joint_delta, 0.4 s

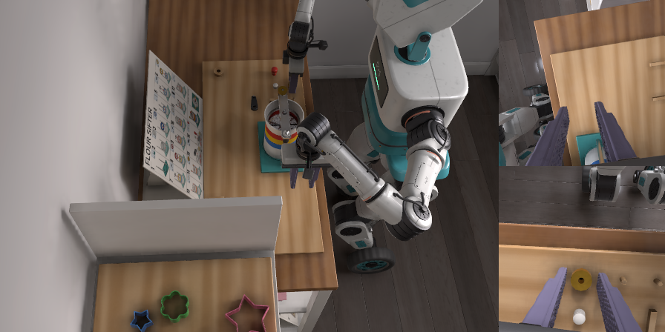R joints 112 49 -124 127 -89 68 79, 351 -205 28, 0 0 -100, 9 100 0, 44. L joints 125 63 -96 104 113 -110 -46, 395 323 270, -1 0 -100, 100 -1 -1, 38. Torso joints 326. Base. Camera 602 1020 1569, -5 -50 -86, -100 5 2

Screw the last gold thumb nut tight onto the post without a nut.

R499501499501499499500456 B500500500
